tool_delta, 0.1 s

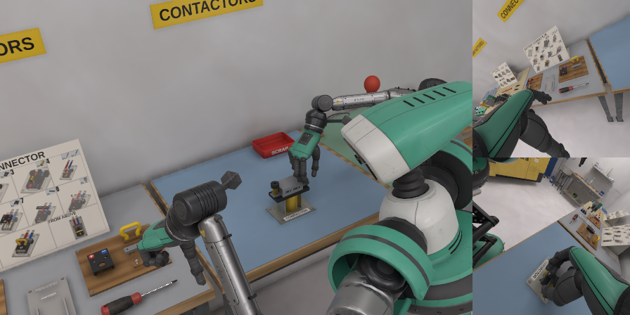R 150 781 1168, 7 100 -3, -73 3 -69, 27, tips 15 25 125, 24 69 125, 9 66 123, -10 40 66, -21 39 59. L -166 596 627, 0 100 0, 81 0 -59, 96, tips 15 12 123, 23 -106 124, 6 -106 125, -10 -40 66, -21 -39 60. Base. Camera 896, -5 51 86, 100 9 0

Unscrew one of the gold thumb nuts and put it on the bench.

R490500500500497502504t500499500i500501501m495506502r500500500l499500500 L500500499500500500500t500500500i500500500r500500501l501500500 B500500500
